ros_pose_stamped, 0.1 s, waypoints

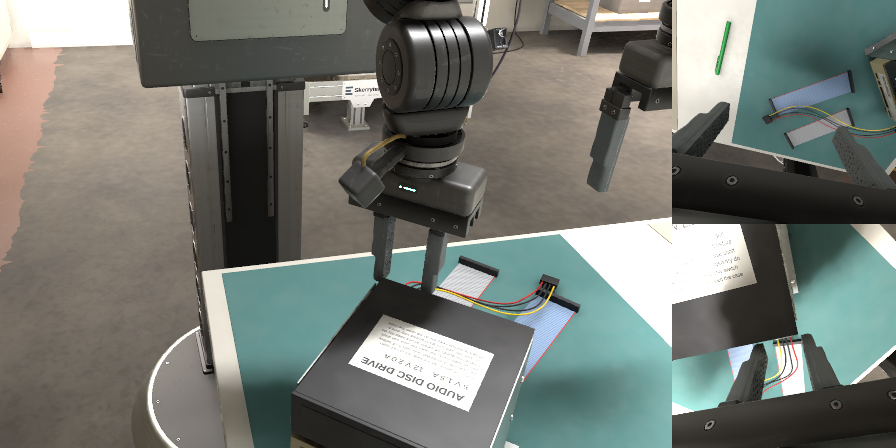R 546 36 131, 0 0 -100, -71 -71 0, 37. L 570 272 229, 0 0 -100, 0 -100 0, 110. Camera 1000 -199 504, -80 28 -53, 31 95 4
right_pose: {position: {x: 0.5456, y: 0.0359, z: 0.1306}, orientation: {x: 0.924, y: -0.383, z: 0.000, w: 0.000}}
right_gripper: {position: 0.0375}
left_pose: {position: {x: 0.5699, y: 0.2717, z: 0.2287}, orientation: {x: -1.000, y: -0.001, z: 0.001, w: 0.000}}
left_gripper: {position: 0.1100}

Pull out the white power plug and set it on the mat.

right_pose: {position: {x: 0.5475, y: 0.0352, z: 0.1146}, orientation: {x: 0.926, y: -0.377, z: 0.001, w: 0.000}}
right_gripper: {position: 0.0335}
left_pose: {position: {x: 0.5695, y: 0.2718, z: 0.2290}, orientation: {x: -1.000, y: -0.001, z: 0.000, w: 0.000}}
